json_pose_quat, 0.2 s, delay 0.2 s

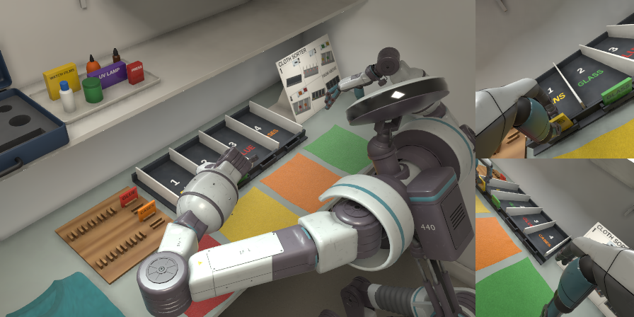R 522 -446 175, 0 -1 -100, 92 39 0, 119, tips 21 -14 152, 30 130 154, 6 130 155. L 626 207 73, 4 -1 -100, -100 -3 -4, 2, tips 21 -47 153, 30 -69 154, 6 -69 154. Base. Camera -192 963 1131, 53 -57 -63, -72 -69 2
{"right": {"position": [0.522, -0.446, 0.175], "rotation": [0.001, 0.553, 0.833, -0.003], "gripper": 0.119, "thumb": [0.021, -0.014, 0.152], "index": [0.030, 0.130, 0.154], "middle": [0.006, 0.130, 0.155]}, "left": {"position": [0.626, 0.207, 0.073], "rotation": [0.013, -0.717, 0.697, -0.017], "gripper": 0.002, "thumb": [0.021, -0.047, 0.153], "index": [0.030, -0.069, 0.154], "middle": [0.006, -0.069, 0.154]}, "base": [0.000, 0.000, 0.000]}

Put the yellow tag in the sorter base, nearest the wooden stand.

{"right": {"position": [0.522, -0.447, 0.176]}, "left": {"position": [0.626, 0.207, 0.061], "gripper": 0.000, "thumb": [0.024, -0.070, 0.143], "index": [0.029, -0.053, 0.148], "middle": [0.007, -0.061, 0.150]}}
